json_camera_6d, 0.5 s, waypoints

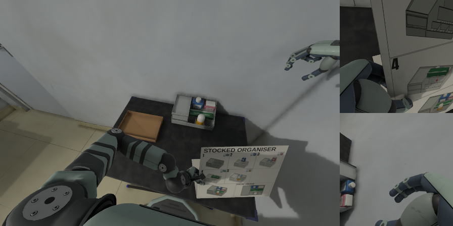R 396 -129 398, -2 40 92, -61 -73 31, 40, tips 12 13 105, 20 66 106, 6 65 105, -8 34 55. L 150 314 598, 70 65 29, 3 39 -92, 11, tips 13 -27 105, 20 -52 105, 5 -49 106, -8 -34 55. Base. Head 13 51. Camera 1503, 0 -62 -78
{"right": {"position": [0.396, -0.129, 0.398], "rotation": [-0.791, 0.555, -0.258, -0.612, -0.728, 0.310], "gripper": 0.040, "thumb": [0.012, 0.013, 0.105], "index": [0.020, 0.066, 0.106], "middle": [0.006, 0.065, 0.105], "ring": [-0.008, 0.034, 0.055]}, "left": {"position": [0.150, 0.314, 0.598], "rotation": [0.709, -0.657, -0.256, 0.026, 0.387, -0.922], "gripper": 0.011, "thumb": [0.013, -0.027, 0.105], "index": [0.020, -0.052, 0.105], "middle": [0.005, -0.049, 0.106], "ring": [-0.008, -0.034, 0.055]}, "base": [0.000, 0.000, 0.000], "head": [0.226, 0.896]}

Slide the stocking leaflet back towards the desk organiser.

{"right": {"position": [0.396, -0.128, 0.398], "rotation": [-0.791, 0.554, -0.259, -0.611, -0.728, 0.310], "gripper": 0.041, "thumb": [0.012, 0.012, 0.105], "index": [0.020, 0.066, 0.106], "middle": [0.006, 0.065, 0.105], "ring": [-0.008, 0.034, 0.055]}, "left": {"position": [0.146, 0.307, 0.604], "rotation": [0.713, -0.652, -0.259, 0.018, 0.386, -0.922], "gripper": 0.003, "thumb": [0.013, -0.027, 0.104], "index": [0.020, -0.043, 0.105], "middle": [0.005, -0.042, 0.105], "ring": [-0.008, -0.034, 0.056]}, "base": [0.000, 0.000, 0.000], "head": [0.225, 0.896]}
